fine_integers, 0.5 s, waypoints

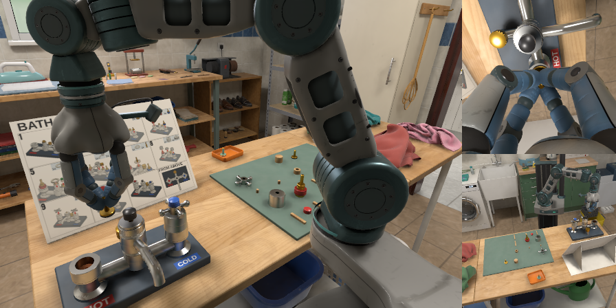R 366 404 215, -1 -1 -100, -79 62 0, 2, tips 0 -8 158, 12 0 157, 0 13 158, -9 0 158. Base. Camera -80 326 478, 87 -28 -41, -30 -95 2
36650,40363,21492,13676,-28197,39,197,0,-809,15774,1177,0,15694,0,1289,15798,-914,0,15788,0,0,0

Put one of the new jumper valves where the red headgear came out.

36014,45605,14492,16601,-26664,7,0,0,314,15146,-423,200,14794,0,-711,14698,786,200,14788,-1,2,0
